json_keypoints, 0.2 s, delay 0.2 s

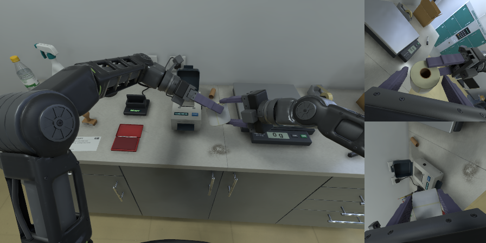R 512 -118 218, 61 54 -59, -49 -32 -81, 62. L 519 -74 229, -10 -88 -46, -80 -20 57, 85. Camera 52 3 646, 69 4 -73, 6 -100 0
{"right": {"points": [439.6, -182.8, 288.6, 532.5, -105.0, 251.3, 492.1, -131.4, 185.2]}, "left": {"points": [530.9, 32.0, 284.5, 476.6, -84.5, 258.8, 560.7, -62.9, 199.1]}}

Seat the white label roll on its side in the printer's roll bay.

{"right": {"points": [441.9, -178.9, 289.7, 532.4, -103.3, 247.4, 497.6, -128.1, 189.6]}, "left": {"points": [529.3, 91.6, 307.5, 479.5, -28.2, 278.4, 571.4, 3.1, 217.7]}}
